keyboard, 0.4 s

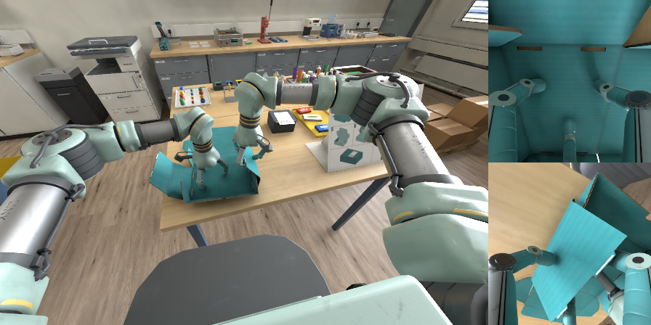R 5 412 414, -7 100 -1, -99 -7 -14, 45, tips 0 -30 132, 26 15 133, -26 15 133. L -131 495 404, 1 100 -1, -63 1 77, 80, tips 0 47 146, 42 -24 146, -42 -24 147. Base. Head -11 46. Camera 513, 0 72 70, 100 0 0

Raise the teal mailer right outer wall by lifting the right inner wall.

R> a1 x1 thumb 0 -1 2 L> x2 index 0 -1 -1
